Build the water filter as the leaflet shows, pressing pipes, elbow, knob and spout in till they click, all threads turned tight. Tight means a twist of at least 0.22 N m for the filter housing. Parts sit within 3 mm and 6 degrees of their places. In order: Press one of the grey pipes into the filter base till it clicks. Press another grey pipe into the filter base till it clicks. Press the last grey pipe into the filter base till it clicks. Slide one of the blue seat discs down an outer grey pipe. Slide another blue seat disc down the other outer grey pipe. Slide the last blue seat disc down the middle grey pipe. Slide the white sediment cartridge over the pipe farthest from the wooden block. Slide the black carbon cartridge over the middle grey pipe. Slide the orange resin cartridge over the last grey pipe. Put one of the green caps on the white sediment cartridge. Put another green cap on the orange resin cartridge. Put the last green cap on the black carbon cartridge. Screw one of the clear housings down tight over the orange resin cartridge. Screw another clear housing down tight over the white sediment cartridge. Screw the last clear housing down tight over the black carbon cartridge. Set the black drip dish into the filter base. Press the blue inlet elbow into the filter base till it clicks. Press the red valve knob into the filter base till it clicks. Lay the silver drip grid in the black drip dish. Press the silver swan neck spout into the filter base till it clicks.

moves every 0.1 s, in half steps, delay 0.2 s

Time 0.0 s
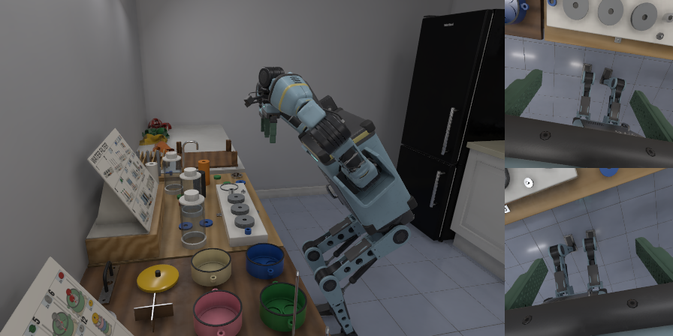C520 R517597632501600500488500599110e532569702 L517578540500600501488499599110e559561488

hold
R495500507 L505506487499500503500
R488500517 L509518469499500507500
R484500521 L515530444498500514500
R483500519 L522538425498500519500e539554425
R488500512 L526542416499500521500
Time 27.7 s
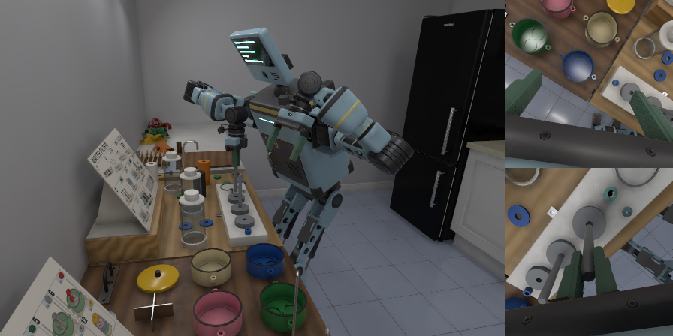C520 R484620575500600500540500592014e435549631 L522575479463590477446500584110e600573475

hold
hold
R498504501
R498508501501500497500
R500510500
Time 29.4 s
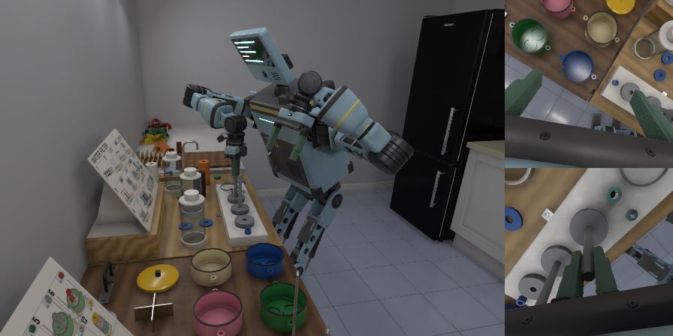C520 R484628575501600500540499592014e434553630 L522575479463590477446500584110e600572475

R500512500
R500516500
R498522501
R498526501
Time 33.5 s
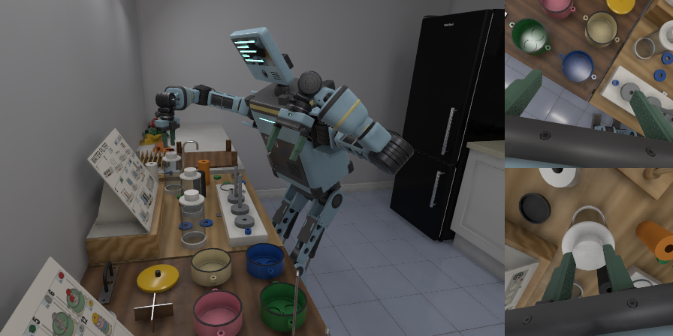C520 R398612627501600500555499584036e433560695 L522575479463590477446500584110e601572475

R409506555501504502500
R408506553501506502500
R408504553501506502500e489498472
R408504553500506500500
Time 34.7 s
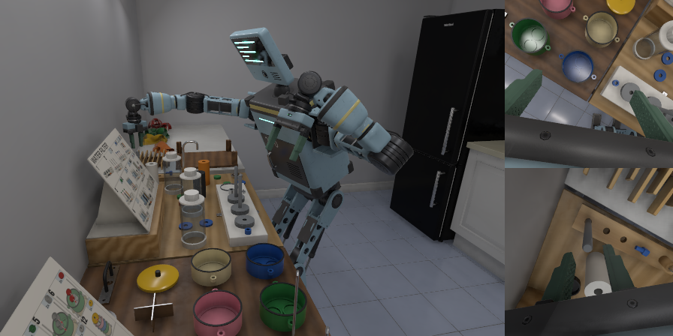C520 R354624654501600499562500579036e427567677 L522575479463590477446500584110e601572475

hold
R499518498
R499538498
R500548500502500499500
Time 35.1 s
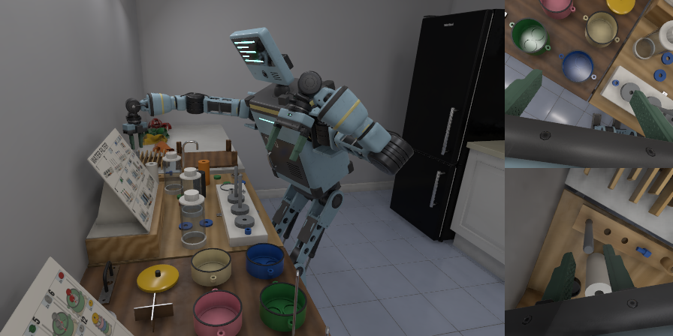C520 R353625653500600499562500579036e427568677 L522575479463590477446500584110e601572475

R500546500
R501544497
R499536498
R500522500501500502500
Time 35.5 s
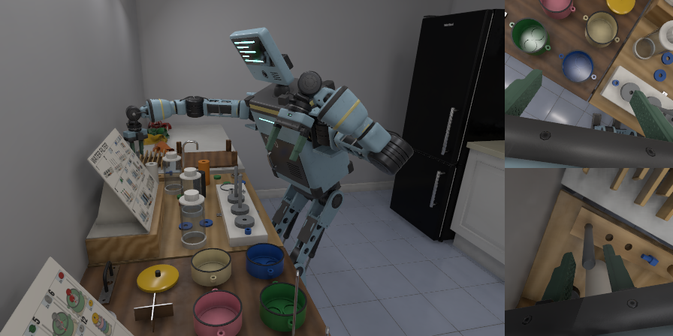C520 R353634653501600500562499579036e426572676 L522575479463590477446500584110e601572475

R500508500
hold
R500500500500500500471
hold
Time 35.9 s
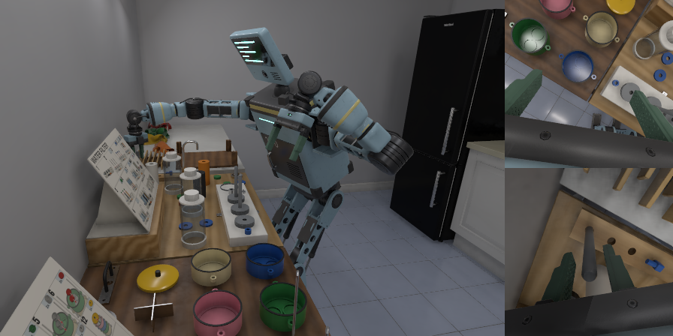C520 R353638653500600501562500579036e426574676 L522575479463590477446500584110e601572475

hold
hold
hold
hold
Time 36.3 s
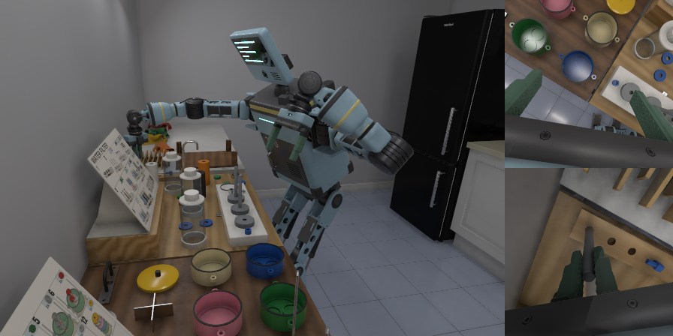C520 R353638653500600501562500579014e426574676 L522575479463590477446500584110e601572475

R500474500
R502446499
R511420495
R523408489
R541408478e514448538
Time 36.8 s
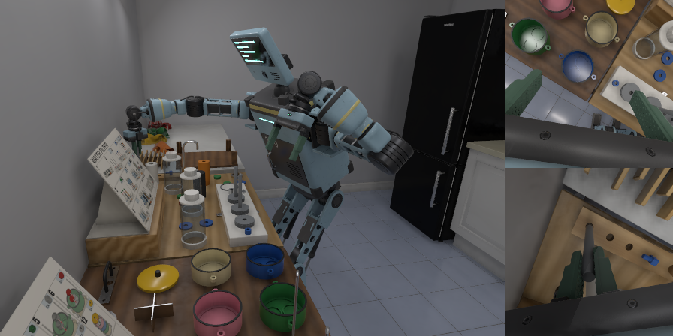C520 R354628652500600501562500579014e427569678 L522575479463590477446500584110e601572475

R558414468
R567422463499500498500
R569428462
R568428461
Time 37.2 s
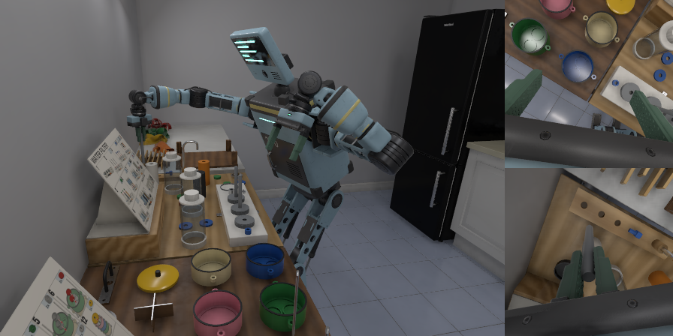C520 R364611647499600501562500579014e429561685 L522575479463590477446500584110e601572475

R564430462
R552444470
R539462479
R521480488
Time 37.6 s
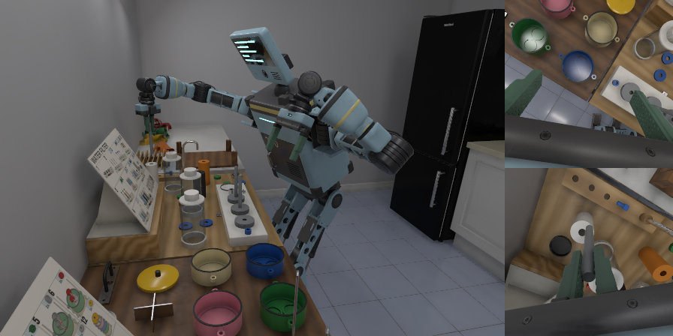C520 R378595639499600501562500579014e432555691 L522575479463590477446500584110e601572475

hold
hold
hold
R500498500 L500498500
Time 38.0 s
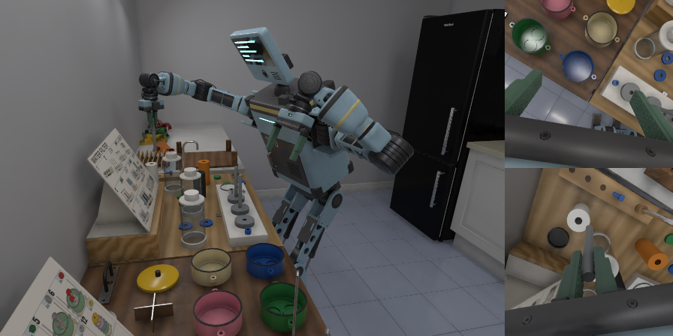C520 R381592637500600500562500579014e433553691 L522575479463590477446500584110e601572475

R500486500498500501500e500500500 L503486501e496496500
R500466500e499496498 L503468501499500503500e494484501
R501448502499500503500e499488494 L503452501e489474501
R503440501e502478490 L503442501498500501500e482468500
R503450501e505472491 L501450502e490464503
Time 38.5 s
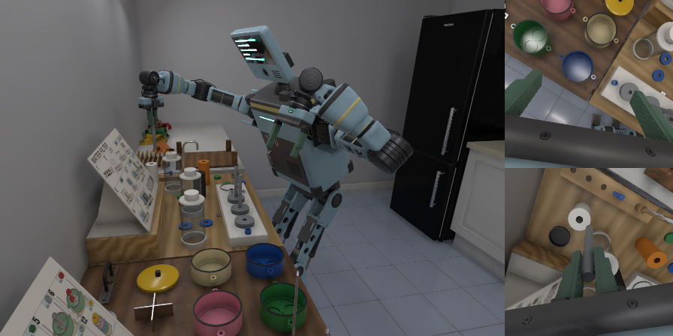C520 R381586637499600499562501579014e433552691 L522570479462590476446500584110e599569475

R502462499500502500500e507470492 L501462502500500500500e498466505
R500468500e509472491 L501468502e503468507
R500468500500500500500e509470487 L500466500e502466508
R497480499e512472483 L496474497e503468510
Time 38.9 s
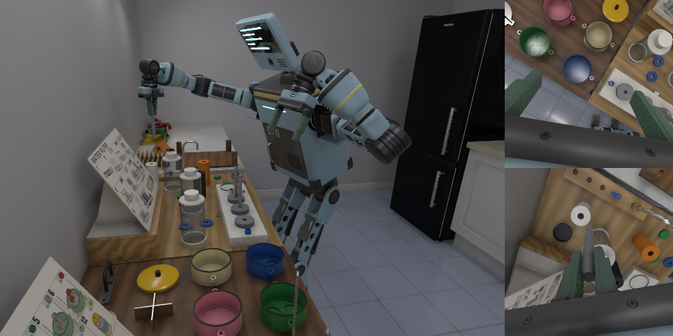C520 R382575638498600499562502578014e434545689 L523559480462589476447500585110e598562476

R496502497503500496500e511484481 L494496496503500496500e507478510
R496512497e505498487 L494508496
hold
R500502500
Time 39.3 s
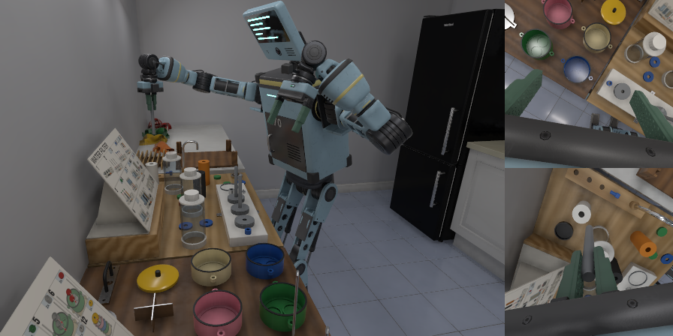C520 R381572637500600500562500578014e436542685 L522555479463590477447499585110e599557478

hold
hold
B500502502
B500507508
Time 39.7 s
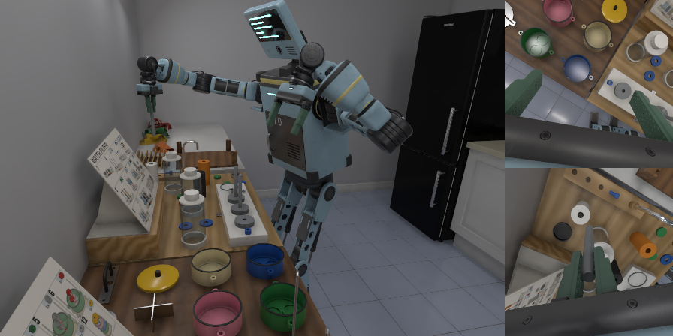C520 R381573637500600500562500578014e436542685 L522556479463590477447499585110e599557478

B501513517
B501519526
B501525532
B501530538
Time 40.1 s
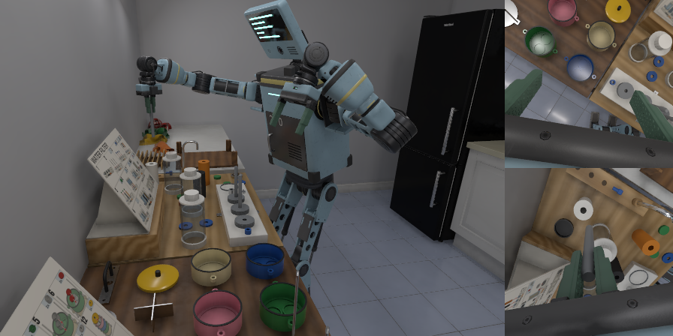C520 R382573629500600500560500580014e435542676 L528556475464590476444500583110e607557476

R502496499 L502500499 B501532542
B501534544
B501535545
B501534544
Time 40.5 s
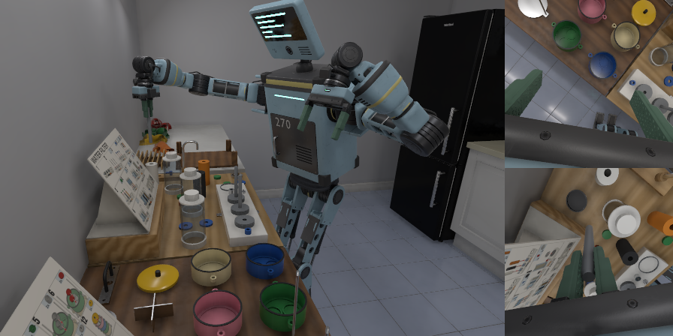C520 R389573597500600500550500587014e436542649 L552556461467590472434499575110e631557472

B501531542
B501528536
B501523530
B501518524
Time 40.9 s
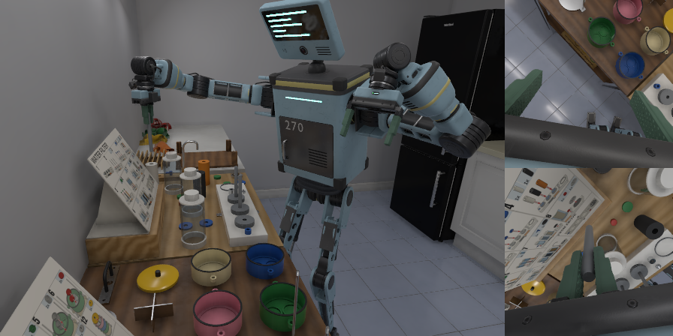C520 R401573563500600500538500592014e440542622 L580556450471590468425499566110e656557471

B501512516
B501505507
hold
hold
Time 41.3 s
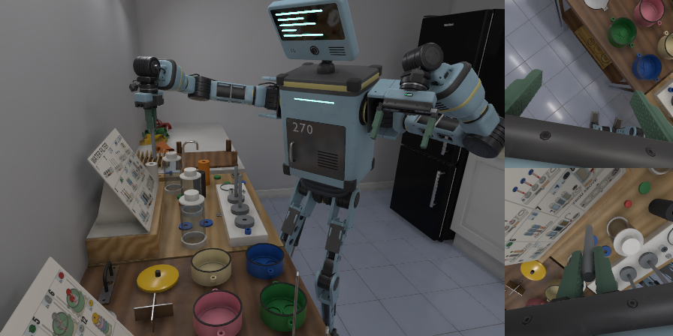C520 R408573547499600500532500595014e443542611 L594556445473590466421499562110e666557471

hold
hold
hold
hold
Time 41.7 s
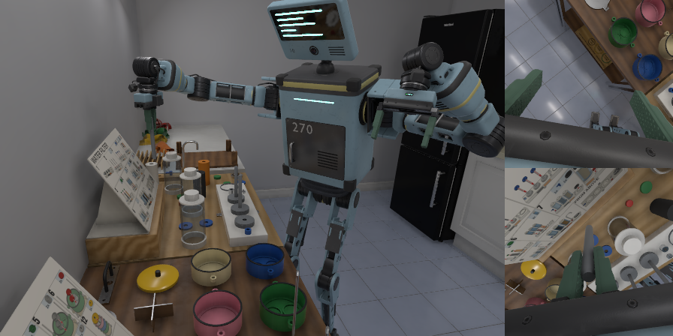C520 R407573548500600500532500595014e442542611 L593556446473590466421500562110e666557471

hold
R522510494e499496512
R547520486e498500519
R573532480500502500500e496512520
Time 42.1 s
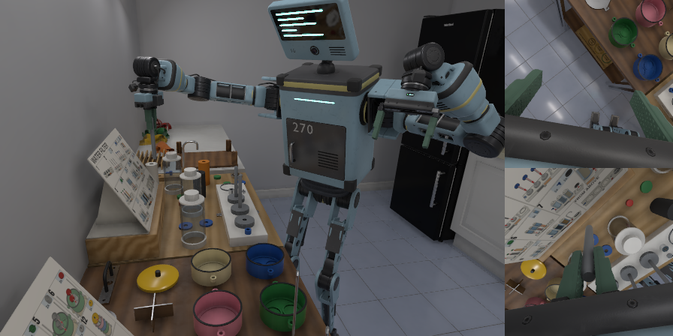C520 R408573547500600500532500595014e442542612 L593556446473590466421499561110e666557471

R588538475e498518514
R595544476499502498500
R594542474499504498500
R594544474
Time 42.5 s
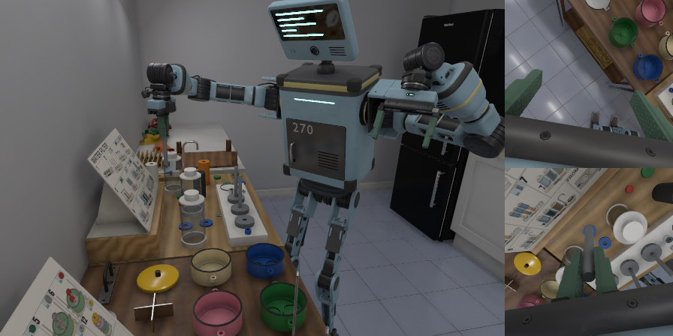C520 R424580543499600500533500594014e442545615 L593556446473590466421499562110e666557471

R598542473499502498500
R598542473499502498500
R598544473500502500500
R596544474500502500500
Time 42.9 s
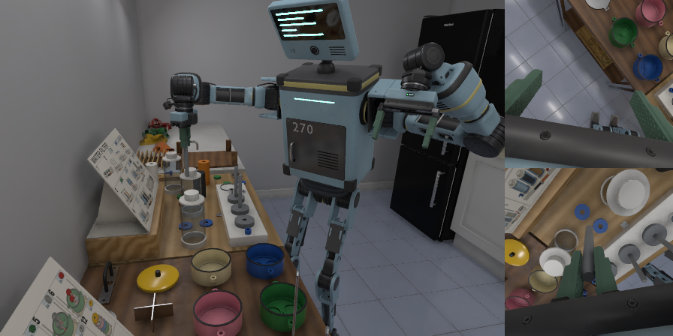C520 R445590537500600500535500594014e442549612 L593556446473590466421499561110e666557471

R594542474499504498500e505512460
R596544474e509512454
R596542474500502500500
R596540474500502500500
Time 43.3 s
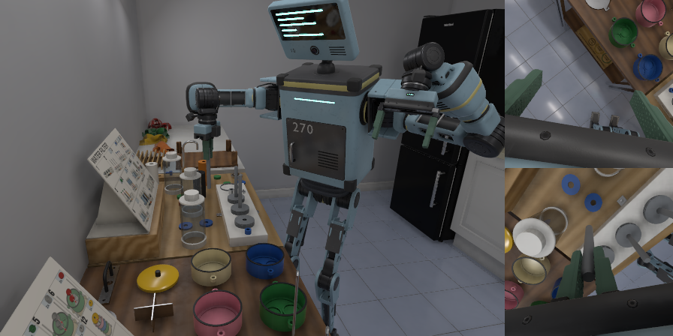C520 R466599532500600500538500593014e443553603 L593556446473590466421500561110e666557471

R595546476
R586552476499502498500
R573560480
R545560487
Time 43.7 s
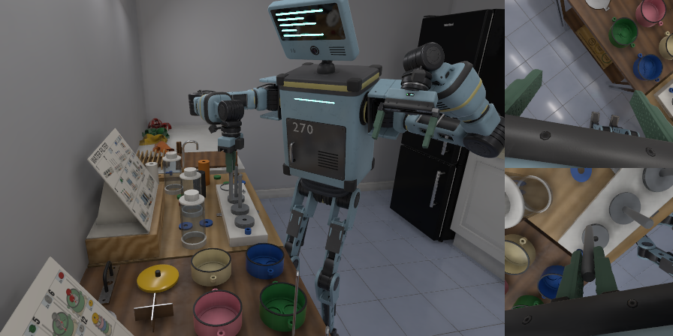C520 R487609527500600500539500592014e448558590 L593556446473590466421500561110e666557471

R520550495
R504530500
hold
R500500500
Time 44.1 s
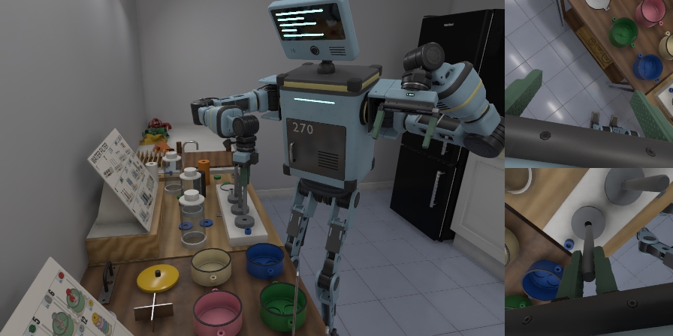C520 R495620524500600500539500592014e450563586 L593556446473590466421499561110e666557471

hold
hold
R497504499
R496508497501502502500
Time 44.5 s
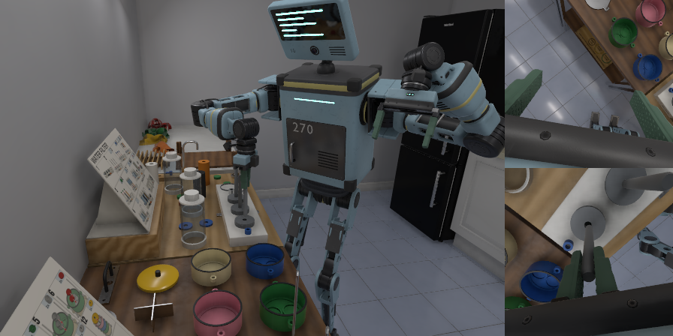C520 R495621524500600500539500592014e450564586 L593556446473590466421499561110e666557471

R496510497
R499510498
R500510500
R500510500
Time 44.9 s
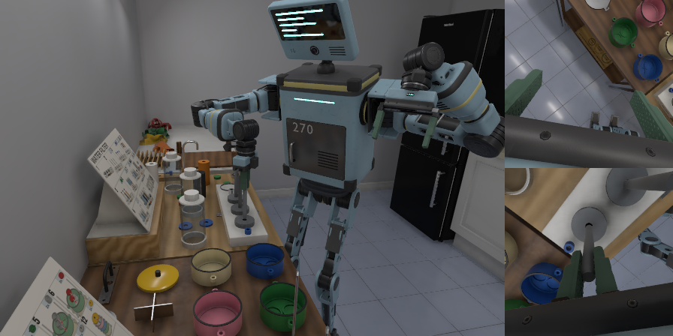C520 R495622524500600500540500592014e450565586 L593556446473590466421499561110e666557471

R499510498
R500512500
R500510500
R500510500
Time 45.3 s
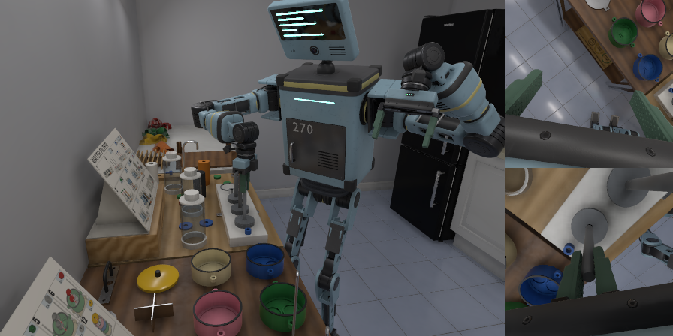C520 R495625524500600501540500592014e451566586 L593556446473590466421499561110e666557471

R500510500
R500512500
R500512500
R500510500
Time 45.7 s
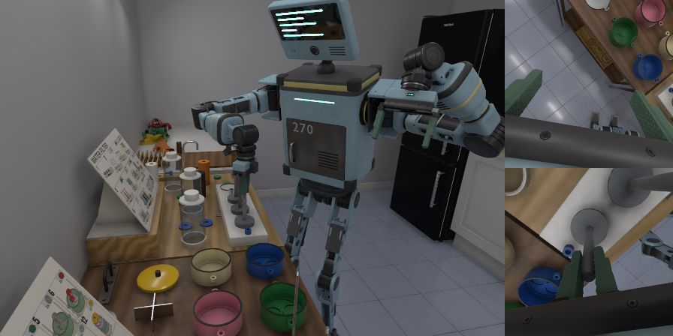C520 R495627524500600500540500592014e451567586 L593556446473590466421499561110e666557471

R500510500
R500512500
R500516500
R500522500
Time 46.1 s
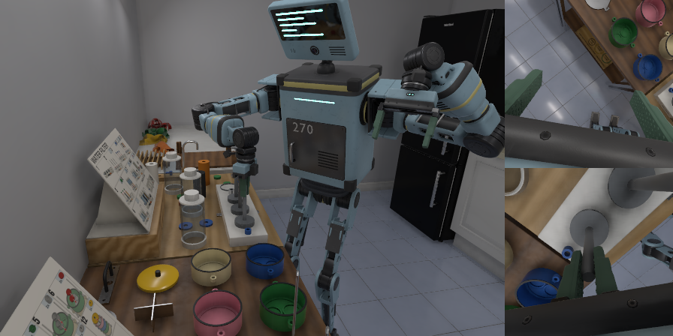C520 R495629524500600500540500592014e451568586 L593556446473590466421499561110e666557471

R500526500
R498530501
R498536501
R498538501
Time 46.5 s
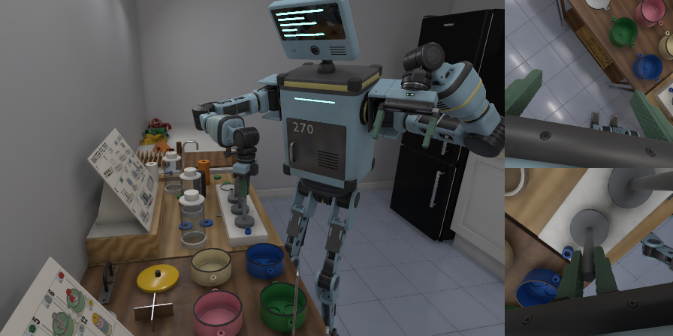C520 R495629524499600501540500592014e451568586 L593556446473590466421499562110e666557471

R497502499500500500500 L496502497
hold
hold
hold
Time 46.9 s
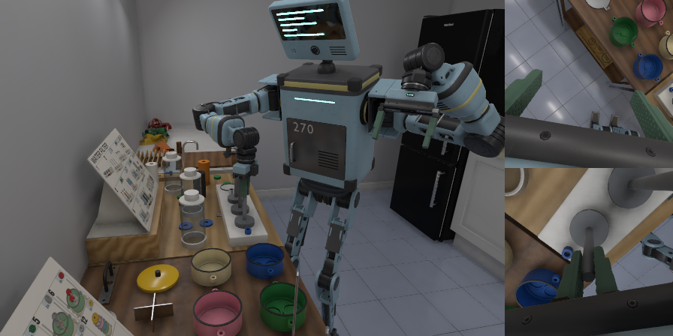C520 R495629524499600501540499592014e451568586 L593557446473590466421499561110e666557471

hold
hold
R500502500500500500522
hold
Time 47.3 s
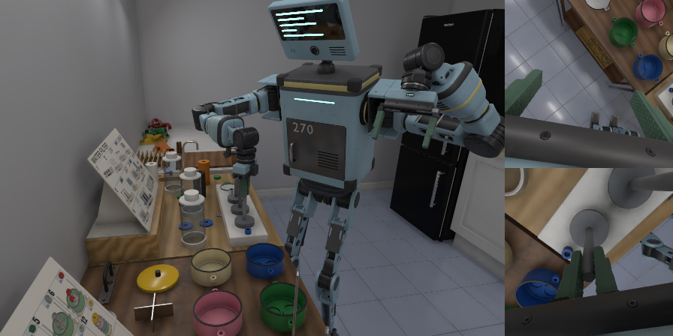C520 R495629524500600501540499592014e451568586 L593556446473590466421499561110e666557471

hold
hold
hold
hold
hold
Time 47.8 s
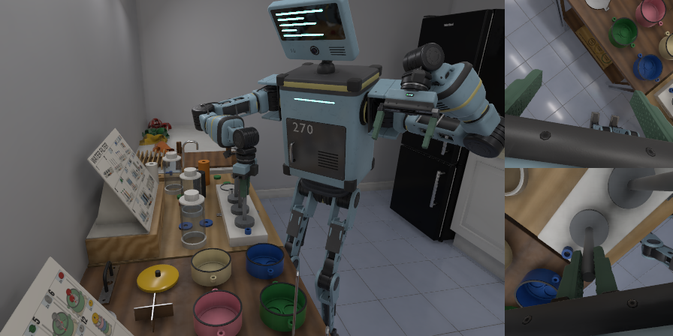C520 R495629524500600501540499592014e451568586 L593556446473590466421499561110e666557471

hold
R500496500
R500476500
R500452500
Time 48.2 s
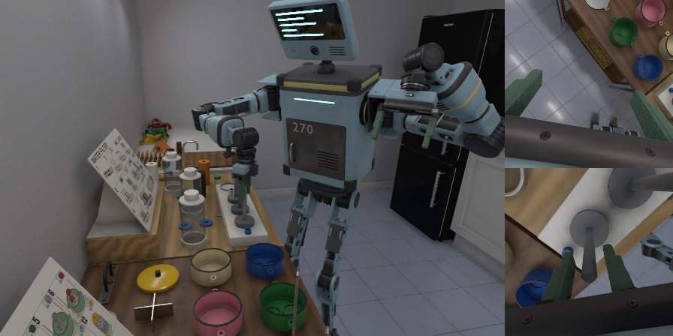C520 R495629524500600501540499592036e451568586 L593556446473590466421499561110e666557471

R500426500
R501414502
R503426501
R500448500
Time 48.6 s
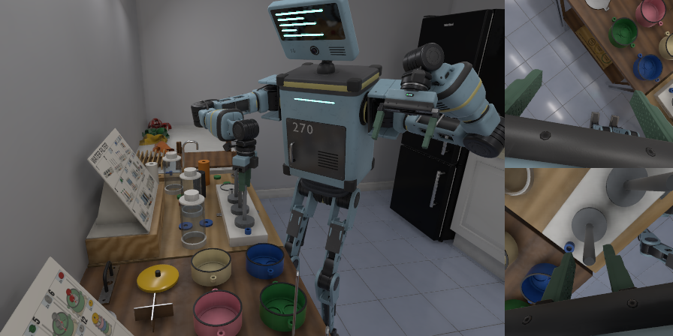C520 R495617524500600501540500592036e450561586 L593556446473590466421499561110e666557471

R500472500
hold
hold
hold
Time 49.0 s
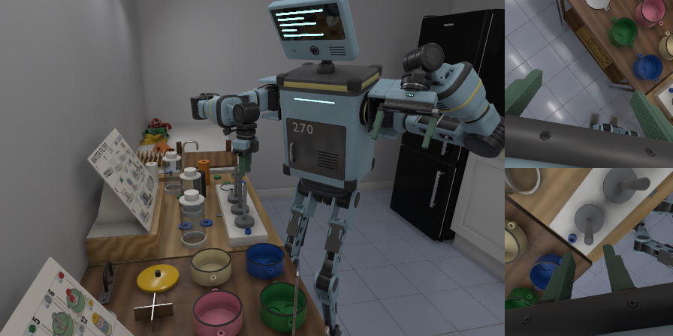C520 R495607524500600501540499592036e450557585 L593557446473590466421499561110e666557471

B497502500
B489509500
B478517501
B471524501
B468526501
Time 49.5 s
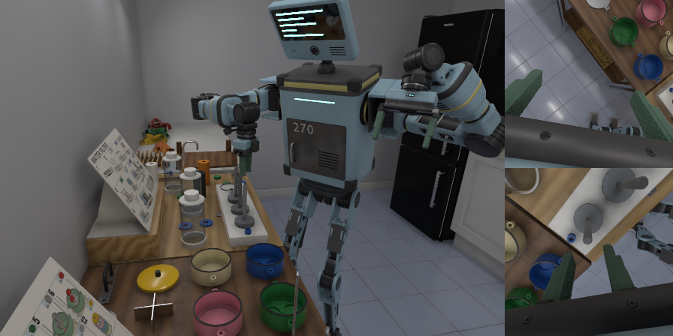C520 R496607524500600501540499592036e452557586 L594557446473590466421500561110e668557472

B472522501
B481515501
R491504500499500498500
hold
